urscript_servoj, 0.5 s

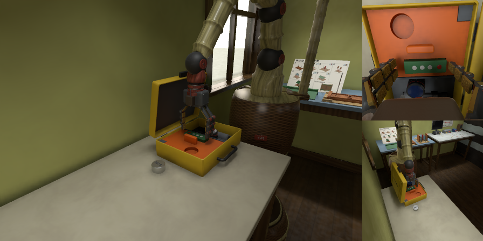R joints 32 13 34 99 0 34 -13, 464 -272 99, 0 0 -100, -33 -95 0, 118. Torso joints 267. Base. Camera 1173 -65 454, -86 -33 -38, -35 94 -2
servoj([0.5627, 0.2326, 0.5888, 1.7262, 0.0045, 0.5924, -0.2334])
rq_move(27)
set_torso([0.267])
set_base([0.000, 0.000, 0.0000])

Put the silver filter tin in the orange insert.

servoj([0.5141, 0.4618, 0.4702, 1.4343, -0.0078, 0.8179, -0.1760])
rq_move(104)
set_base([0.000, 0.000, -0.0001])
